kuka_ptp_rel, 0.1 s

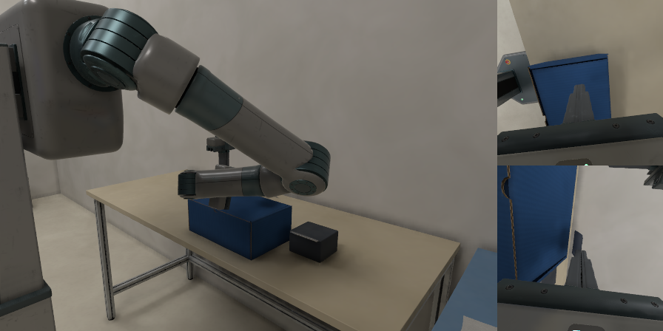R joints 55 28 -113 124 -30 -105 15, 560 -99 204, 97 -1 -26, 26 0 97, 0. L joints 95 21 -120 95 92 -62 -19, 606 97 189, -1 0 -100, 100 -1 -1, 0. Torso joints 877. Base. Camera -210 -812 528, 70 67 -23, 69 -72 0

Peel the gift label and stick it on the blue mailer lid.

R: PTP_REL {A1 -2.45, A2 -1.74, A3 2.54, A4 -1.38, A5 -1.17, A6 0.30, A7 -2.44}
R: GRIP(0.3)
L: PTP_REL {A1 -0.22, A2 -0.54, A3 0.16, A4 -0.93, A5 0.28, A6 -0.09, A7 -0.41}
L: GRIP(0.2)
